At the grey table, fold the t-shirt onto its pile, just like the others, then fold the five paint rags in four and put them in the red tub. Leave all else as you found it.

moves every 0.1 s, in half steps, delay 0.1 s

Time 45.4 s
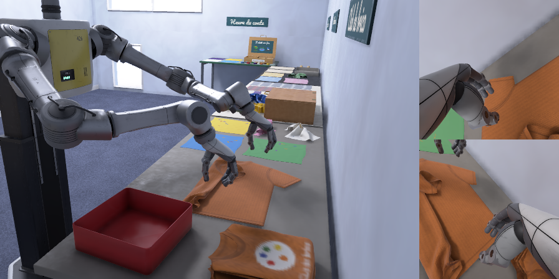C519 R506621489483598505598516514040t514523634i525579635m507579635r489579631e404570458 L551621562500600500404500530040t514478634i525421636m507421635r489421631e464570634

hold
R487508501496514494500 L488508504500496496500
R477518504493526489500 L478516507498490493500
R472524506494530487500 L475522510498488493500
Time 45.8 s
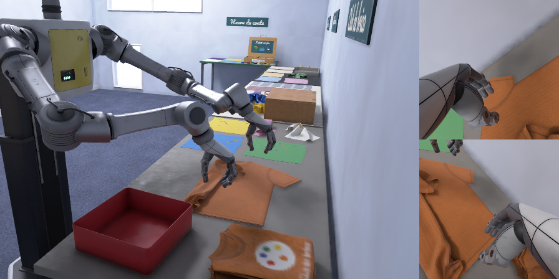C519 R504623490488599505599512504040t514523634i525579635m507579635r489579631e400574457 L549623562502600500404502526040t514478634i525421636m507421635r489421631e463572636

R474524507494530487500 L477522509500488494500
R474526507493532489500 L477524509500490494500
R476526508493532489500 L476524508498490495500
R476524508492530486500 L476522508498488495500
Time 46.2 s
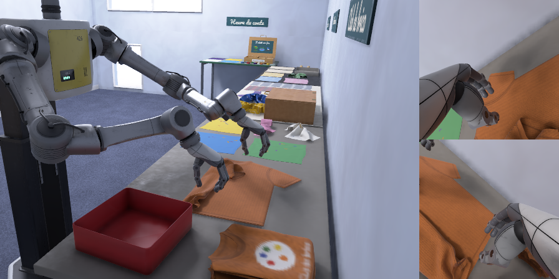C519 R499627491497600502598503481040t514523634i525579635m507579635r489579631e393583459 L544627564507600499402507518040t514478634i525421636m507421635r489421631e459578638

R474524507492530486500 L476522508500488494500
R474524507493532489500 L476520506500488494500e489516502
R474526507493532489500 L476522506498488493500
R474526507492530488500 L478522507498488493500
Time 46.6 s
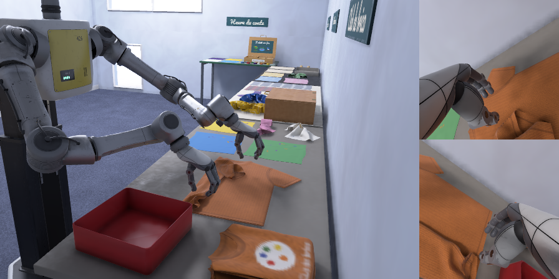C519 R494632492507600497591493459040t514523634i525579635m507579635r489579631e388593464 L540631565512599499401512509040t514478634i525421636m507421635r489421631e455583640

R476526508493528489500 L478524507500490496500
R485524505497518492500e495516519 L485522505
R492522503 L492522503501498498500
R497520501 L497522501
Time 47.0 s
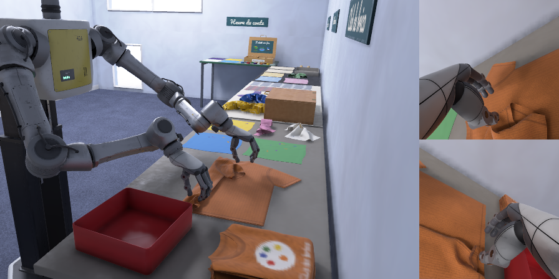C519 R491637492512599493584486447040t514523634i525579635m507579635r489579631e385597468 L537636566514599500401514504040t514478634i525421636m507421635r489421631e453587640

R497522501 L497524501500500500500
R497520501 L497524501
R497518501 L496522500
R497520501 L496522500
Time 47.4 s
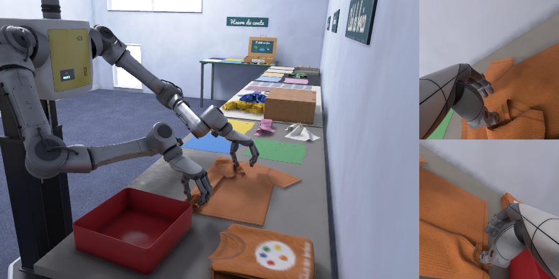C519 R491640492512599493584486447040t514523634i525579635m507579635r489579631e384598469 L537640566514599500401514504040t514478634i525421636m507421635r489421631e452588639

R497518501 L497520501
R501512496 L506514502
R505504493 L512506502
R509502493 L513500501
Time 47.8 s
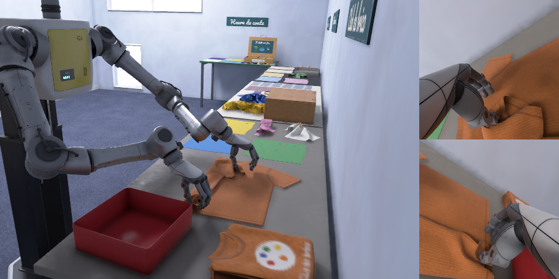C519 R492643492512599493584486447040t514523634i525579635m507579635r489579631e384599470 L538644566514599500401514504040t514478634i525421636m507421635r489421631e451589638

R509502493 L513500501
R509500493 L513500501
R508500490 L512500502
R508500490 L512500502
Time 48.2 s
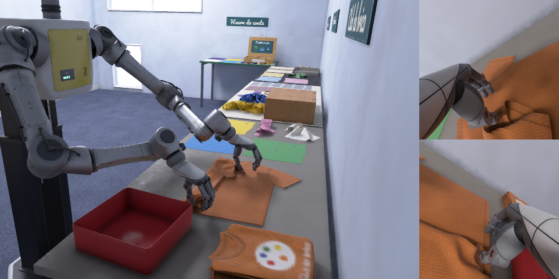C519 R494643490512599493584486447040t514523634i525579635m507579635r489579631e385599470 L541644566514599500401514504040t514478634i525421636m507421635r489421631e452588636

R509500493 L513500501
R508502495 L515500501
R507502492 L514500503
R507502492 L512502502
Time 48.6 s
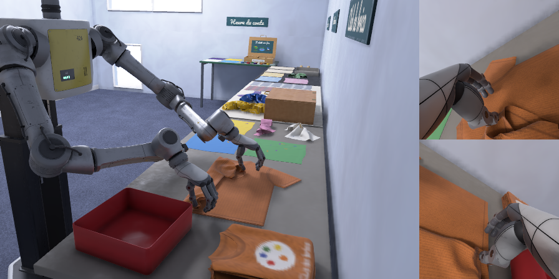C519 R496644488512599493584487447040t514523634i525579635m507579635r489579631e387598470 L544644566514599500401514504040t514478634i525421636m507421635r489421631e453587634

R507500492 L510500502
L506500502
R500500500 L502500501
hold
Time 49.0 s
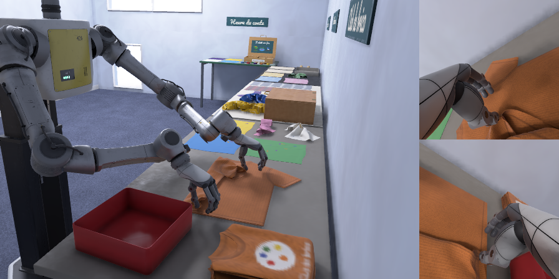C519 R498644487512599493584486447040t514523634i525579635m507579635r489579631e388597470 L546644567514599500401514504040t514478634i525421636m507421635r489421631e453586633

hold
R501502496 L504500501
R505502493 L509500499
R507502494 L511502498
R507502494e514490497 L511502500
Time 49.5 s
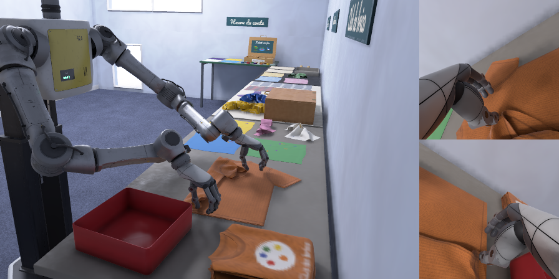C519 R498644486512599493584486447040t514523634i525579635m507579635r489579631e388597470 L548644566514599500401514504040t514478634i525421636m507421635r489421631e454586632

R507502494 L512502502
R505500493 L513500501e510486485
R505500493 L513500501
R505502493 L513500501
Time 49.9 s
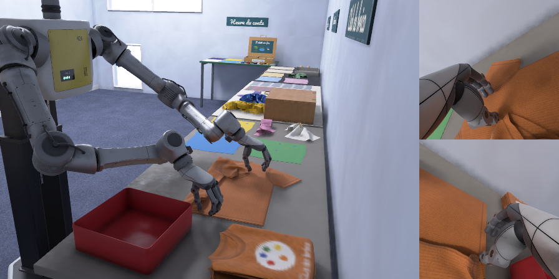C519 R500644485512599493584486447040t514523634i525579635m507579635r489579631e390595469 L551644566514599500401514504040t514478634i525421636m507421635r489421631e455584629

R507502494 L511502500
R507500492 L511500500
R505500491 L510500497
R505500493 L510500497
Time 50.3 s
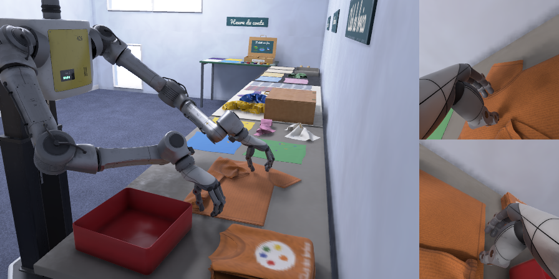C519 R502644483512599493584487447040t514523634i525579635m507579635r489579631e391595469 L554645566514599500401514504040t514478634i525421636m507421635r489421631e456582626

R507500492 L509500499
R507500492 L511500500
R507500494 L511500498
R507498494 L511498498
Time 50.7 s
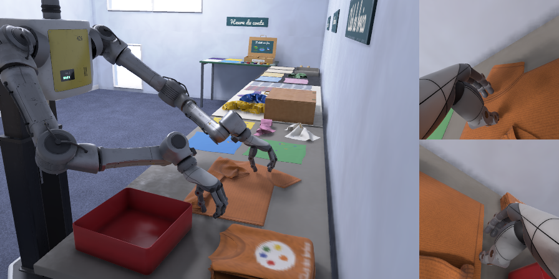C519 R504644481512599493584486447040t514523634i525579635m507579635r489579631e392594470 L557645565514599500401514504040t514478634i525421636m507421635r489421631e457581622

R510490495 L509490499
R511482498 L509480499
R513476499 L510476497
R515474499 L510476497
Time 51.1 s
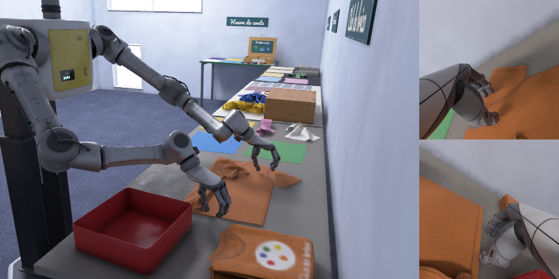C519 R506642480512599493584487447040t514523634i525579635m507579635r489579631e393593470 L559643565514599500401514504040t514478634i525421636m507421635r489421631e458579621

R515476499 L508476497
R513478501 L508476497
R515476501 L508476497
R515474501 L510476497
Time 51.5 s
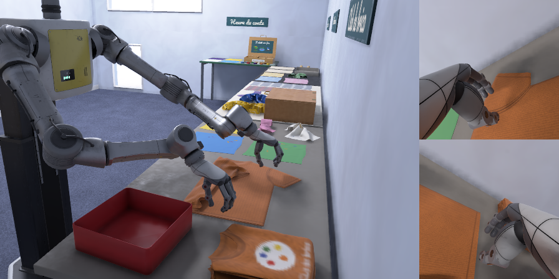C519 R510636480512599493584486447040t514523634i525579635m507579635r489579631e397590470 L562637564514599500401514504040t514478634i525421636m507421635r489421631e460576619

R515476499 L510476497
R513478501 L508478497
R506486500 L504486500
L499494502
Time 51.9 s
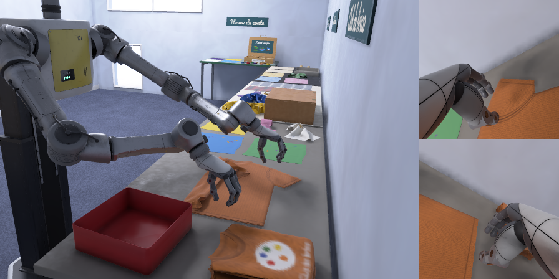C519 R513631480512599493584486447040t514523634i525579635m507579635r489579631e400587470 L564632563514599500401514504040t514478634i525421636m507421635r489421631e461573617

hold
hold
hold
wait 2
L495500502
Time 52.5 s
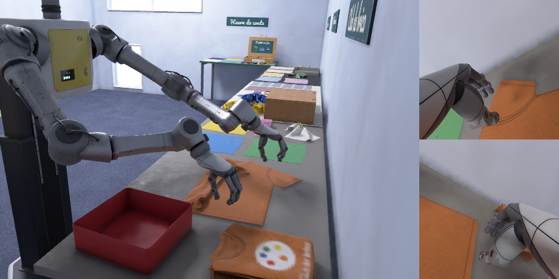C519 R513631480512599493584486447040t514523634i525579635m507579635r489579631e400587470 L565632563514599500401514504040t514478634i525421636m507421635r489421631e461573618

hold
hold
hold
B503500500
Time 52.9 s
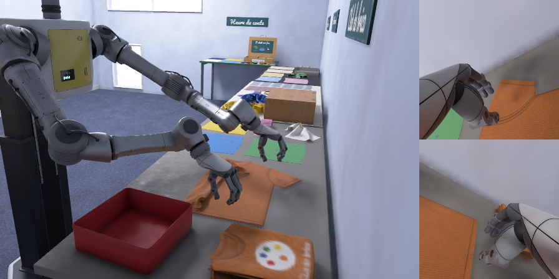C519 R513631480512599493584486447040t514523634i525579635m507579635r489579631e400587470 L564632563514599500401514504040t514478634i525421636m507421635r489421631e461573618

B510500500
B520500500
B529500499
B536500499
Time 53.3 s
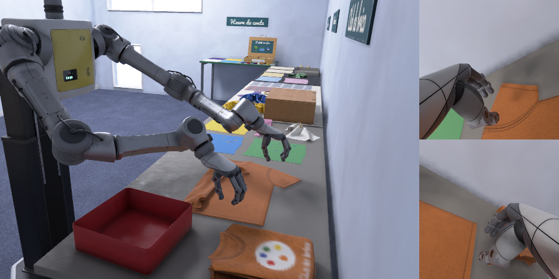C519 R518631478512599493584486447040t514523634i525579635m507579635r489579631e404587469 L569631562514599499401514504040t514478634i525421636m507421635r489421631e465573616

B541500499
B542500499
B540500499
B535500500
